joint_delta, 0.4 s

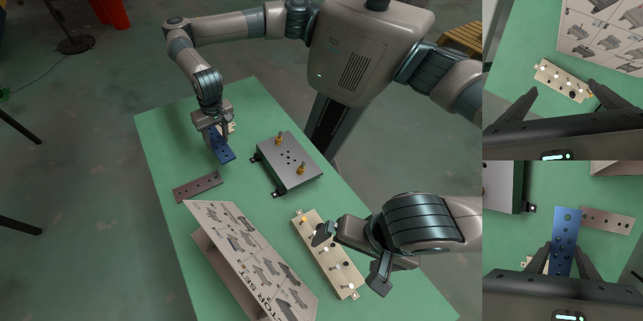R joints 85 44 -82 115 -92 96 -2, 548 -208 105, 1 -1 -100, 96 -30 1, 58. L joints 106 49 -101 99 -79 90 -113, 617 310 182, 0 0 -100, 32 -95 0, 128. Torso joints 691. Base. Camera 843 190 741, -39 -37 -84, -67 74 -1

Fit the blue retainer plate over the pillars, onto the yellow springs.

R542384518573563524712490 L499501500501499499500500 T501 B500500500
